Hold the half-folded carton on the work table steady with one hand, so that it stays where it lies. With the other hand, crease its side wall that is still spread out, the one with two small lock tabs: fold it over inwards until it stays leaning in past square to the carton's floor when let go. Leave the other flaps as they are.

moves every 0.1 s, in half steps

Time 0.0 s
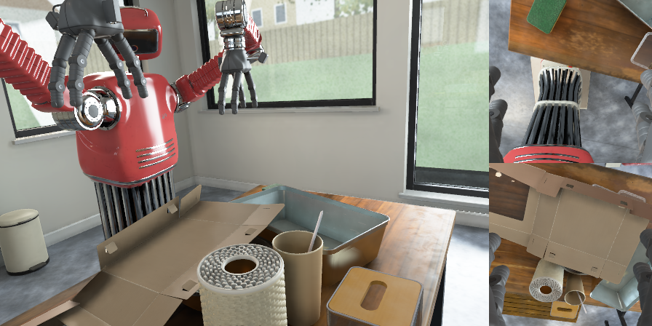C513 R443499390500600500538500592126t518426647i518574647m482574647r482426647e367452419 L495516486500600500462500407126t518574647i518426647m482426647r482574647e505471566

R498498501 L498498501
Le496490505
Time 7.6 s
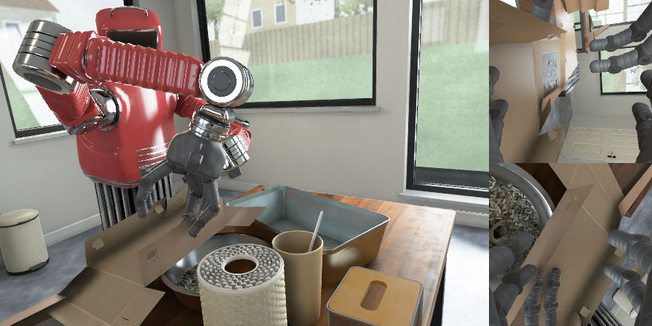C513 R465551383451587502413452493070t518457647i518543647m482543647r482457647e417482406 L460552400452520414475403491126t518574647i518425646m482427647r482574647e486538532

R487512509509494503500e501496502 Li500499500
R493502504503498501500t500498500i500502500m500502500r500500499e500498500 Li500501500
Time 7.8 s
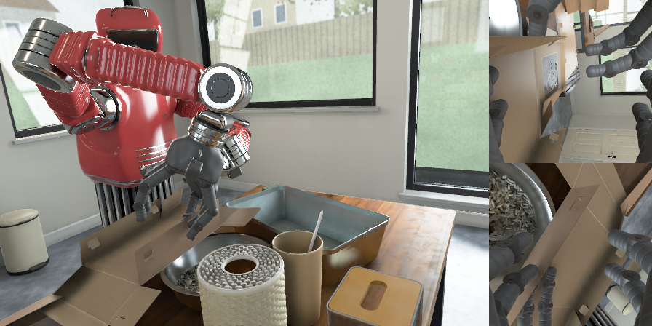C513 R464552384450587503414451490070t518457647i518543647m482543647r482459647e417481406 L460552400452520414475403491126t518574647i518425646m482426647r482574647e486538532

R499486498t500495500i500505500m500505500r500495500e501496502
R504470492t500491500i500509500m500509500r500490500
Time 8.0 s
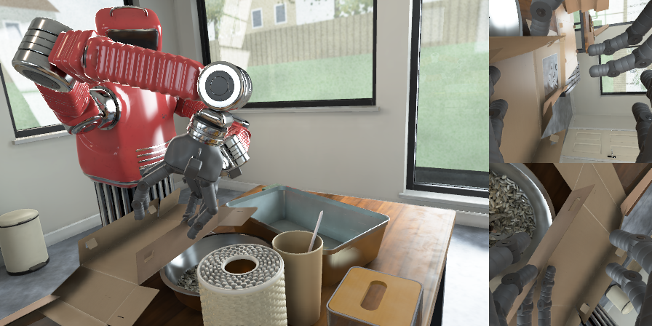C513 R464551383451587503413451490076t518454647i518546647m482546647r482456647e417481406 L460552400452520414475403491126t518574647i518426646m482426647r482574647e486538532

R508452490t500490500i500511500m500511500r500487500
R511440491t500489500i500511500m500511500r500487500
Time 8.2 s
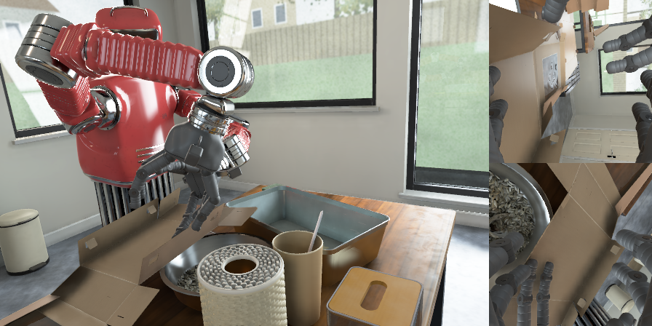C513 R465545382451587503413451490090t518447647i518553647m482553647r482447647e418479407 L460552400452520414476403491126t518574647i518426646m482426647r482574647e486538532

R514432493t500489500i500511500m500511500r500488500 L496492501
R515426497t500488500i500511500m500511500r500489500 L497484502
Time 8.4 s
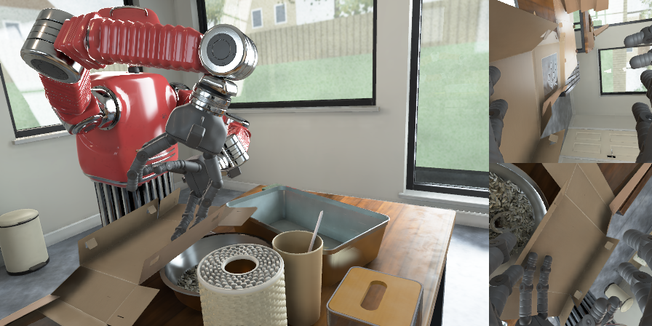C513 R467538381451587503413451490104t518439647i518560647m482560647r482440647e419477409 L460551400452520414476403491126t518574647i518426646m482426647r482574647e486538532

R514428503t500489499i500512499m500512499r500489499 L496466505
R513436508t500492500i500512499m500512499r500489500 L496448508
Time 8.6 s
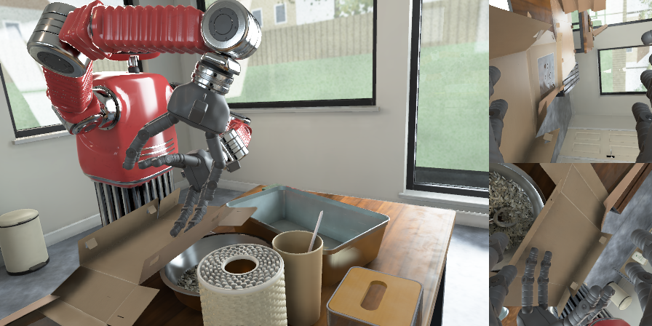C513 R468530381451587503413451490119t518432647i518567647m482567647r482433647e421474411 L460547400452520414475403492126t518574647i518426646m482426647r482574647e487536533

R513444513t500492500r500491500 L497430514
R512452514t500495500i500505500m500505500 L500422519
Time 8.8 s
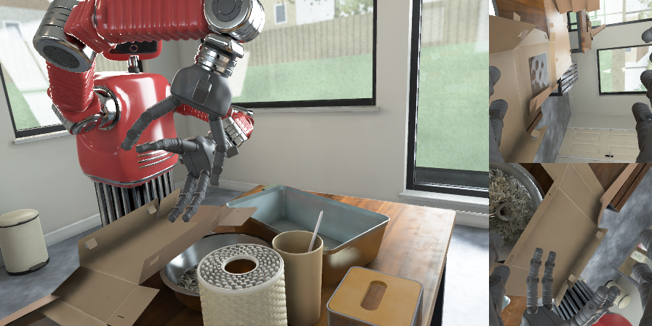C513 R470525383451587503413451490126t518427647i518573646m482573646r482426647e423472413 L460540402453520414475403491126t518574647i518426646m482426647r482574647e491531534

R509466511 L503432519
R504478507 L505448518
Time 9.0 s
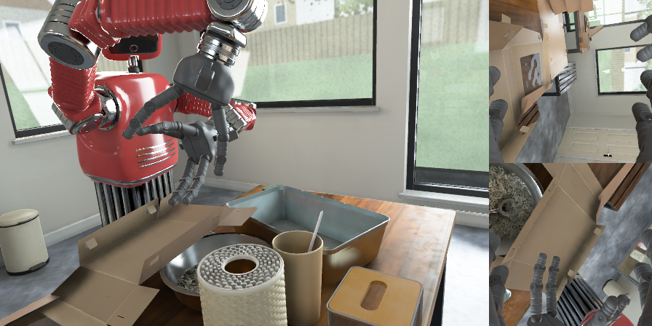C513 R471522384451587503413451490126t518426647i518574646m482574646r482426647e425471415 L460533404453520414475403491126t518574647i518426646m482426647r482574647e494526536

Re506492508 L502472511
hold
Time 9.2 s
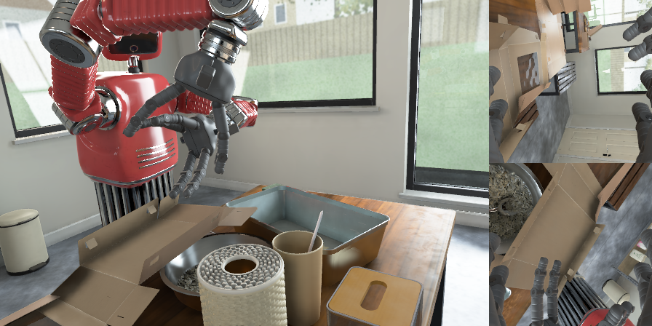C513 R471521384451587503413451490126t518426647i518574647m482574647r482426647e425470415 L461531405452520414475403491126t518574647i518426646m482426647r482574647e496523537

hold
hold
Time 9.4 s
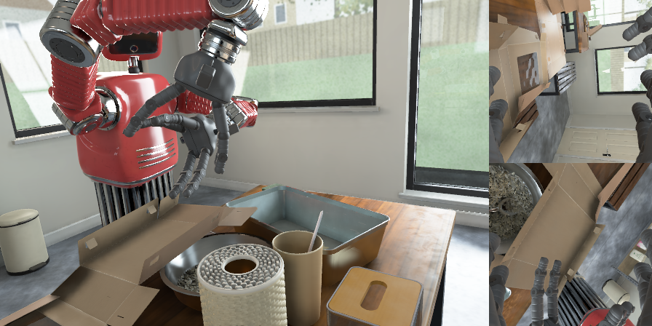C513 R471521384451587503413451490126t518426647i518574647m482574647r482426647e425470416 L461531405452520414475403491126t518574647i518426646m482426647r482574647e496523537

R496496501502496496500t500504500i500496500m500496500r500504500 L503494505497498495500t500496500i500504500m500503500r500496500
R492496503504490492500t500507500i500493500m500493500r500507500 L512486511493498486500t500493500i500508500m500507500r500493500
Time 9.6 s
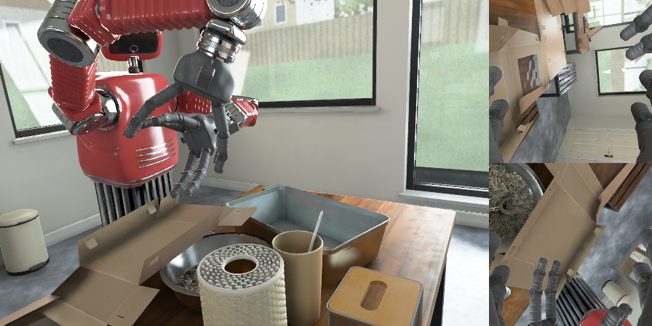C513 R471521384452588503413453487126t518428647i518572647m482572647r482429647e424470415 L462530405454520414473404493126t518571647i518429647m482428647r482571647e496523538

R488496503507484488500t500510500i500490500m500490500r500510500 L522478515491498475500t500490500i500510500m500509500r500491500
R483498504507478486500t500503501i500495502m500495502r500505502 L530472516488498467500t500490500i500510500m500510500r500490500
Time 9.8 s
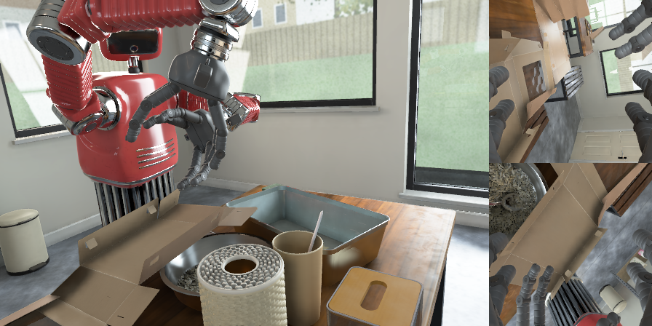C513 R470521384456590502412457480115t518435647i518565647m482565647r482435647e421468414 L465528407457521412463407496113t518565647i518436647m482435647r482565647e498520539

R478498503508476483500t500516503i500476504m500476504r500524504 L538464518486498464500t500491500i500510500m500510500r500490500
R474498505508476483500t500498499i500499499m500499499r500501499 L543458515486496464500t500494500i500511500m500511500r500489500
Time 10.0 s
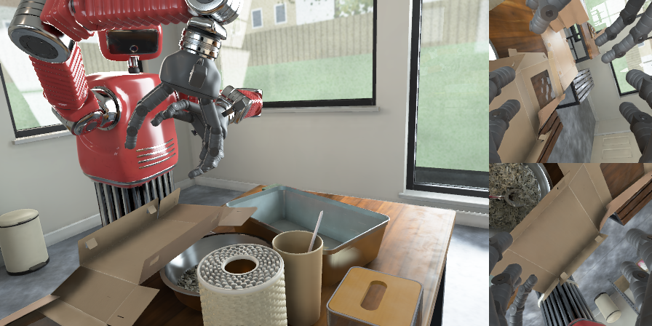C513 R468521385462593501412464470098t518441649i518555650m482555650r482445650e414467412 L469524409460522411450413501101t518559647i518442647m482441647r482559647e501517542

R472500509508478483500t500499498 L545454511486496464500t500495500i500511500m500511500r500489500
R471500510510478482500t500498499i500502499m500502499r500498499 L543456507486498464500t500495500i500511500m500511500r500489500
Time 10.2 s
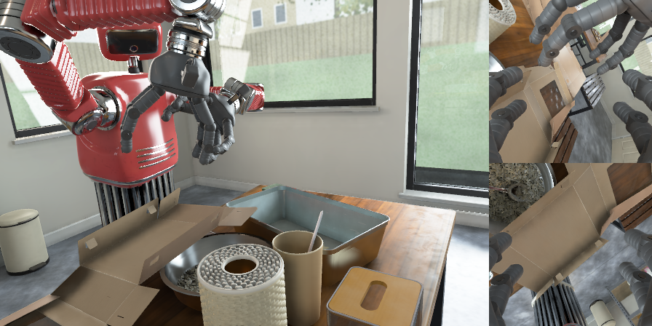C513 R466522385466594500412469464106t518437647i518559648m482559648r482441648e407467409 L473520409464522409442419504094t518557647i518447647m482446647r482554647e503513544

R471500510510476482500t500519501i500474500m500474500r500526500 L543454503486498464500t500493500i500511500m500511500r500489500e508472512
R472502512508476483500t500504500i500496500m500496500r500503500 L543454500484496465500t500493500i500505500m500504500r500496500e506474508
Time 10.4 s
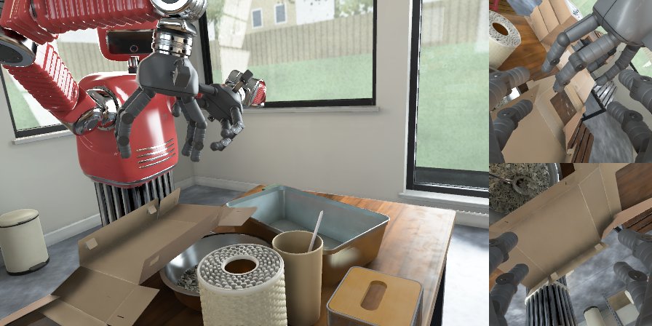C513 R462522387475597501415478453084t518447648i518547649m482547649r482453649e399468407 L480515409468521408429430509081t518552647i518455647m482454647r482546647e504510545

R473502513509476485500t500495499i500509498m500509498r500491498 L544454497485496467500t500492500i500504500m500504500r500496500
R473502513511476483500 L546454494486496464500t500492500m500503500r500497500
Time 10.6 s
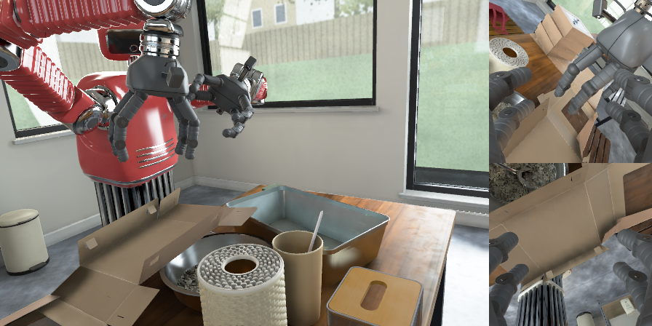C513 R459523388481598502418485444100t518441647i518556648m482556648r482443648e392470405 L485510409472520406420441511075t518547647i518456647m482455647r482545647e504508546

R474502512508478483500 L541456490486498464500i500515499m500515499r500485499
R473502513508478483500 L540456488486498464500t500503500i500501500m500501500r500499500
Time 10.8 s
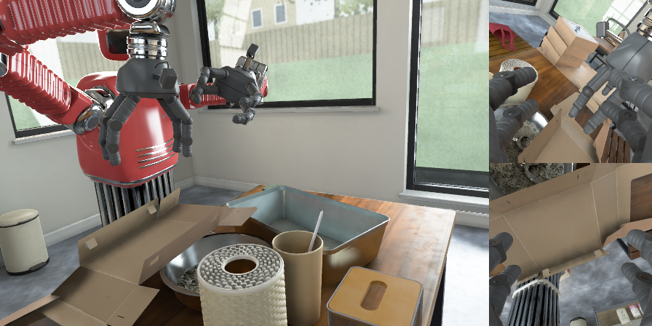C513 R457524390487599503423492437108t518438647i518561647m482561647r482439647e386473403 L490505407475518405413453514064t518543647i518463646m482463647r482538647e504507545

R476502514509476485500 L537462487486496464500t500501500m500498500r500501500
R477502513509476485500 L532466486484496465500t500497500i500498500m500499500r500501500
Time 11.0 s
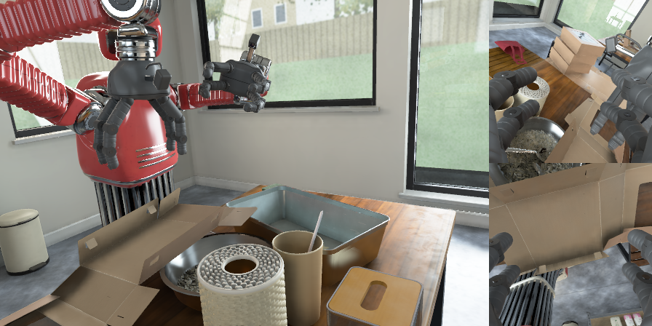C513 R455524391493600506429499430108t518438647i518562647m482562647r482438647e380476402 L494501406479516403407467515070t518545647i518460647m482459647r482540647e503507544

R481502510509478485500 L526472488485496467500t500496500i500497500m500498500r500502500
R484500508509478485500 L519478490486496468500r500502500
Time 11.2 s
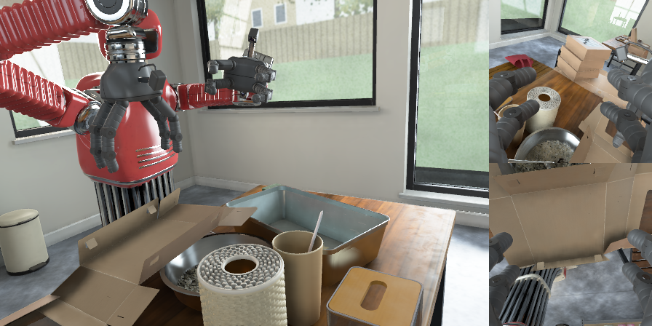C513 R453525392498600508435505424108t518438647i518562647m482562647r482438647e375480401 L497499405482513402403479515067t518542647i518459646m482460647r482540647e502507543

R488500508507482488500 L514482493491498475500i500498500
R492500506504490492500 L508490494493498483500
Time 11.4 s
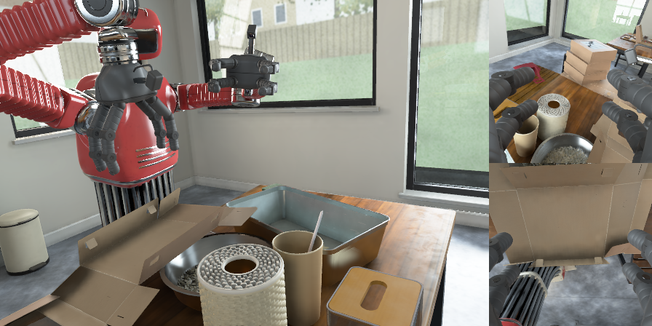C513 R452525393502599510440509421108t518438647i518562647m482562647r482438647e372483400 L498497404484511402402488515068t518542647i518458646m482459647r482542647e501507542

R495498503502496496500 L503494498
hold
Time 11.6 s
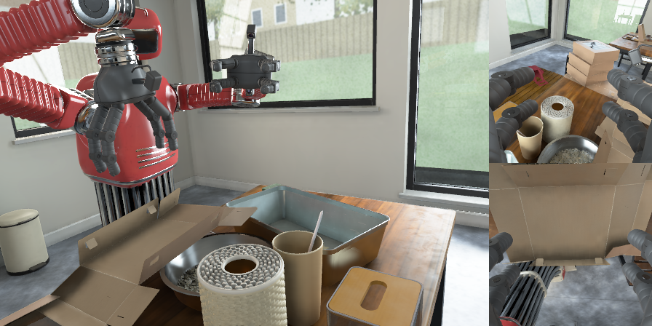C513 R452525393503599511441511420108t518438647i518562647m482562647r482438647e371484400 L499497403484511402402490515068t518542647i518458646m482458647r482542647e501508541

hold
hold
R500498500 L498498501
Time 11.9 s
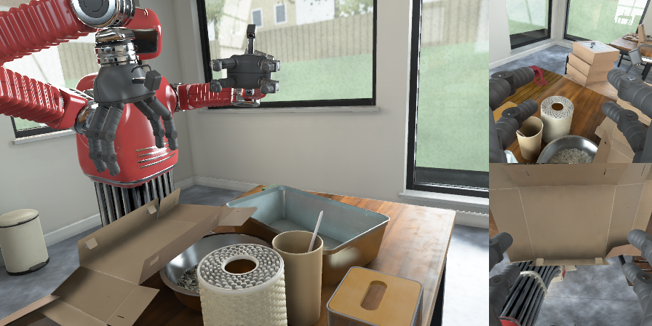C513 R452525393503599511441511420108t518438647i518562647m482562647r482438647e371484400 L499497403484510402402490515068t518542647i518458646m482458647r482542647e501508541

R500506500e503506501 L500506500e502512499
R500520500e501512502 L500520500e505528497
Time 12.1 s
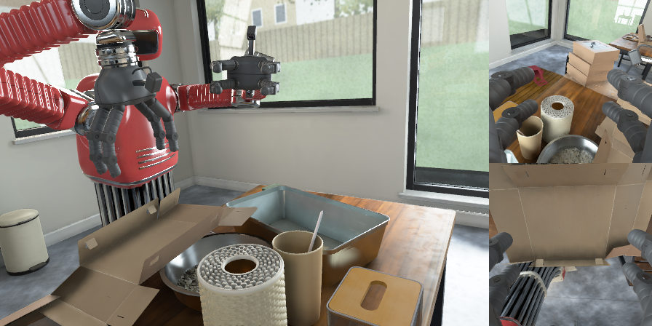C513 R452527393503599511441511420108t518438647i518562647m482562647r482438647e372485400 L499499403484510402402490514068t518542647i518458646m482458647r482542647e501509541

R500532500501500502500e501520502 L501534497e508542497
R500542500e501528502 L502542499e512548499
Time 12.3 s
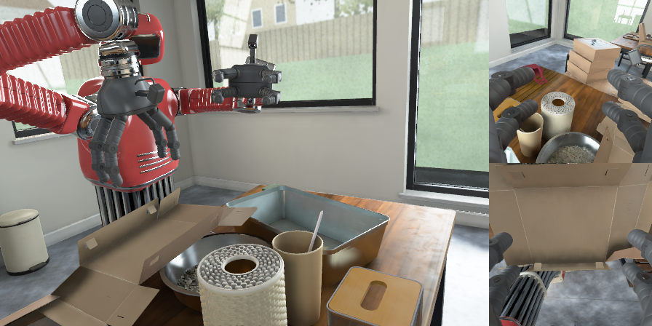C513 R452531393502599512441511420108t518438647i518562647m482562647r482438647e372487400 L499503403484511402402490515068t518542647i518458646m482458647r482542647e502513541

R498552501e497538499 L500552500e514554500
R498546501e499540498 L500546500500500500500e516548502
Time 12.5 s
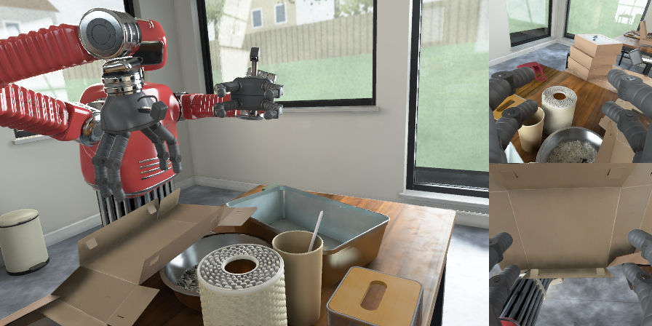C513 R452537393502599512441511420108t518438647i518562647m482562647r482438647e372491400 L500510403484511402402490514068t518542647i518458646m482458647r482542647e503519541

R498540501e501542497 L498540501e516544502
R498538501e501544497 L498538501e516542502
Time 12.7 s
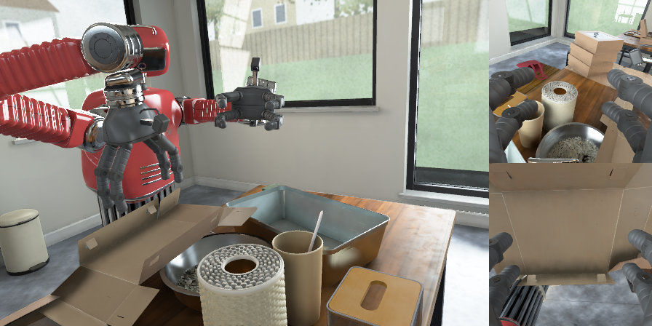C513 R452542393502599512441511420108t518438647i518562647m482562647r482438647e371495400 L500514403484511402402490514068t518542647i518458646m482458647r482542647e505524541

R500538500e502544496 L498538501e516540502
R498538501e502544496 L498538501e516540502
